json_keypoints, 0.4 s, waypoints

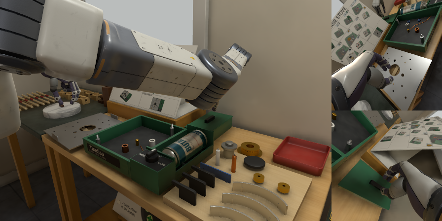R 716 -304 889, 18 -5 -98, 26 97 0, 24, tips 15 27 125, 24 66 125, 6 67 126, -10 40 65, -22 39 59. L 485 185 932, 0 0 -100, -63 78 0, 24, tips 15 -27 124, 24 -66 125, 7 -67 125, -10 -40 66, -21 -39 59. Base. Camera -119 -509 1186, 85 40 -34, 41 -91 -3
{"right": {"points": [694.1, -298.0, 1006.6, 710.4, -325.1, 888.8, 721.9, -282.1, 888.9], "thumb": [15.1, 27.1, 124.5], "index": [23.5, 66.4, 125.4], "middle": [6.2, 66.8, 125.5], "ring": [-9.6, 40.1, 65.5], "little": [-21.6, 38.6, 59.1]}, "left": {"points": [484.8, 185.6, 1051.9, 471.2, 202.3, 931.8, 498.8, 167.9, 932.0], "thumb": [15.2, -27.2, 124.5], "index": [23.8, -66.0, 125.2], "middle": [6.8, -66.6, 125.4], "ring": [-10.2, -40.1, 65.8], "little": [-21.1, -38.7, 59.5]}, "base": [0.0, 0.0, 0.000]}

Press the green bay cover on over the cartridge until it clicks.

{"right": {"points": [694.9, -297.7, 973.5, 711.8, -326.1, 856.0, 723.3, -283.3, 855.7], "thumb": [15.3, 26.6, 124.6], "middle": [6.2, 66.8, 125.6], "ring": [-9.7, 40.1, 65.0], "little": [-21.2, 38.3, 58.6]}, "left": {"points": [484.9, 185.9, 1051.6, 471.3, 202.6, 931.5, 498.9, 168.2, 931.7], "thumb": [15.2, -26.8, 124.5], "index": [23.8, -65.8, 125.7], "middle": [6.8, -66.7, 125.5], "ring": [-10.2, -40.2, 65.8], "little": [-21.5, -38.6, 59.1]}, "base": [0.1, 0.0, 0.000]}
